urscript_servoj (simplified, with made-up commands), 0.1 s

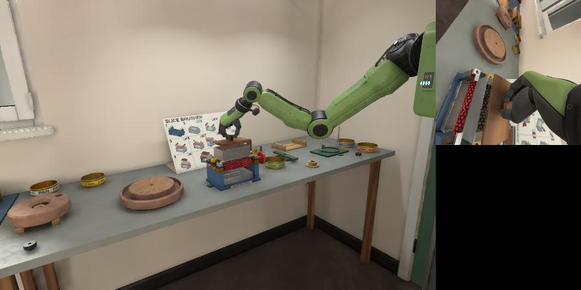R joints 38 24 86 -89 -18, 619 -411 210, -10 -48 -87, 100 -3 -9, 15, tips 15 30 124, 24 58 125, 6 64 125, -10 43 56. Torso joints 744. Base. Camera 667 633 438, 1 -97 -25, -100 0 -5
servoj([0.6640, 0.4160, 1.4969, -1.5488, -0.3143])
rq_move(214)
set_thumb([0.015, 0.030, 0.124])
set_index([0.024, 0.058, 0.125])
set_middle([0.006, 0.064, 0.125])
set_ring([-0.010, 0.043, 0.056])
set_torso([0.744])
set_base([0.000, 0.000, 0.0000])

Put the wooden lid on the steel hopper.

servoj([0.6557, 0.4153, 1.4981, -1.5368, -0.2968])
rq_move(254)
set_thumb([0.015, 0.047, 0.119])
set_index([0.022, 0.051, 0.123])
set_middle([0.006, 0.053, 0.121])
set_ring([-0.010, 0.042, 0.056])
set_base([0.000, 0.000, 0.0001])
